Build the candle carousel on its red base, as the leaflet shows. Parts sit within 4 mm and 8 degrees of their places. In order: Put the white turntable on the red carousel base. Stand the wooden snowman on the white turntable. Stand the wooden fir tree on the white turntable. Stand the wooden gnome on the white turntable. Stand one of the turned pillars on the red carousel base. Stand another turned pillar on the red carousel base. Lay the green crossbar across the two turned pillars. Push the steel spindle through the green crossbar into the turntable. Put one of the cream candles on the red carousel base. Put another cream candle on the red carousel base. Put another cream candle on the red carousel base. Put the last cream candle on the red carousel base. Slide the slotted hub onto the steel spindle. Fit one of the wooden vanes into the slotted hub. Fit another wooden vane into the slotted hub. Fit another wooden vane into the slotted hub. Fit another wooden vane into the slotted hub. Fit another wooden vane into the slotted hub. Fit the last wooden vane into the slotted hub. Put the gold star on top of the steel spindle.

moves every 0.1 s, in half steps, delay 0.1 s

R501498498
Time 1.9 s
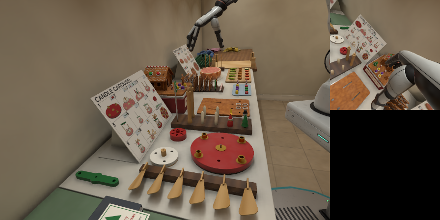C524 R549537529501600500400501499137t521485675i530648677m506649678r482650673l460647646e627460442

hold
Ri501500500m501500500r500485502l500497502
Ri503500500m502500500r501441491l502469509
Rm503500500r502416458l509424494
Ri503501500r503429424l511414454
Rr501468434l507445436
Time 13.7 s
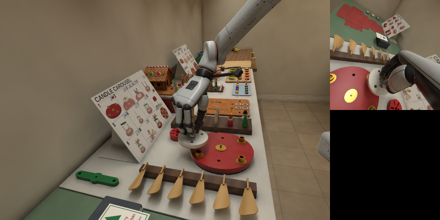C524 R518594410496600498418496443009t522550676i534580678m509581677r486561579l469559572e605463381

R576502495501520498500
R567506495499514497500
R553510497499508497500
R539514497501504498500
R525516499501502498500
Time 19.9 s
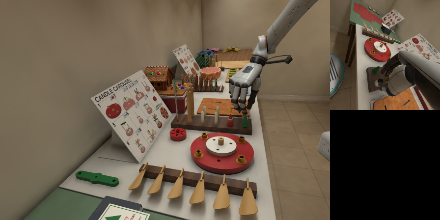C524 R579599459497600498416496447030t521541676i534592678m509591678r486557593l470555585e624470405

R504500502
hold
R501500498
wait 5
R499498497
hold
hold
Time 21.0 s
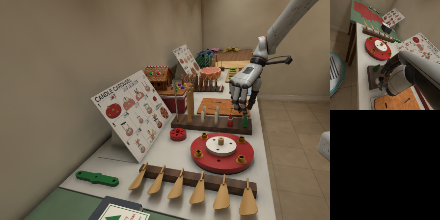C524 R580600459497600498415496447030t521541676i534592678m509591678r486557593l470555585e624470405

R499510497
R499520497
R499528497501498498500
R499530497
R499524497
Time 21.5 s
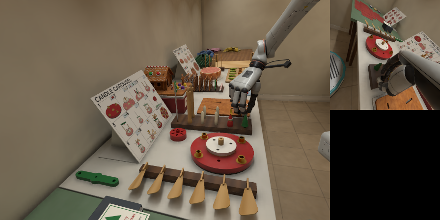C524 R579605459498600498416497446030t521541676i534592678m509591678r486557593l470555585e623473408

R501516498
R501508498
hold
hold
Rt500503500i500497500m500498500
Rt500505500i500495500m500495500
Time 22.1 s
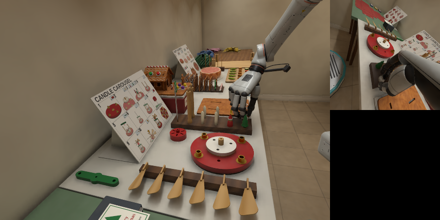C524 R580608459498600498416497446029t521541676i534591678m509591678r486557593l470555585e622474409

Ri500495500
Rt500504500i500495500m500495500
Rt500504500i500495500m500495500
Rt500504500i500495500m500495500
Rt500504500i500494500m500495500
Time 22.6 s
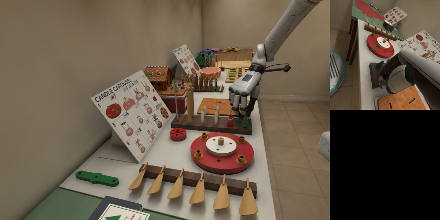C524 R580608459498600498416497446013t521549677i534583678m509583678r486557593l470555585e622474409

Rt500504500i500494500m500495500
Rt500501500i499499500m500499500
Rt500504499i499498499m499498499r500500499l500500499
Rt501508497i499497498m499497498r500500496l501501497
Rt501510497i499495498m499495498l501501496
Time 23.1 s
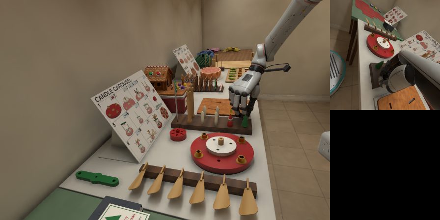C524 R579608459498600498416497446010t521550677i534580678m509582678r486557592l470555584e622474409

R501498498t501506498i499497499m500496498r500500496l501501496
R501490498r500500496l501501496
R501480498r500500496
R499470497i499496499r500501496l500501497
R497464496t500505499r500501496l500501497
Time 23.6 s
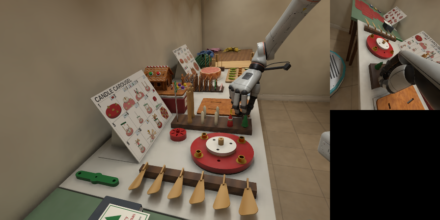C524 R579604459498600498416497446009t522551676i534581678m509581678r486557586l470557578e623472407

R491458491
R486456484r499501497l500501497
R474458476
R465464467
R454472457i500497499r500502498l500501498
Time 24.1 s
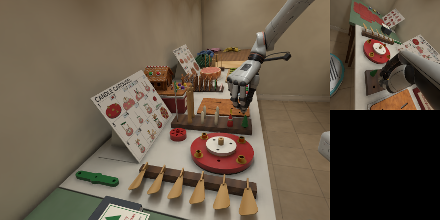C524 R574593454498600499416498446009t521550677i533580678m509581678r486559582l469559574e622466399

R443476449
R432484439499500502500
R427490432t500507498
R426498429t500508497i499496498r499501499
R425502431t501509497m500496498
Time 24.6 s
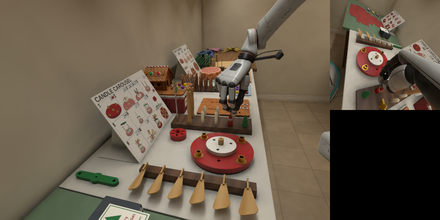C524 R558590439498600499416498446009t521550676i534580678m509581678r486560580l469560573e619462390

R428504435
R431506437t501508498
R439510443
R448514452
R460516464
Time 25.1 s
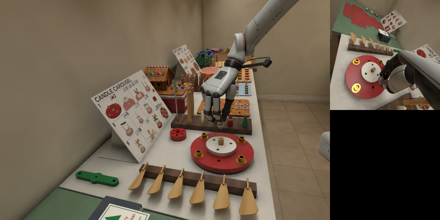C524 R538593421498600499416498446009t521551676i534580678m509582678r485561579l469560572e612461383

R471518472
R484518483
R493516492
R497512496
R500508500
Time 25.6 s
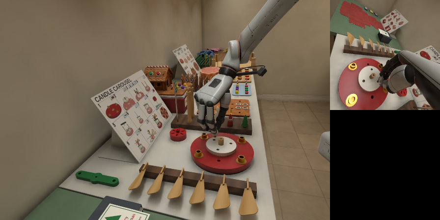C524 R534597417498600499416497446009t521551676i534580678m509582678r485561579l469560572e609462383

R502504501
hold
R501500498
R501500498
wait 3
R503498499498500504500
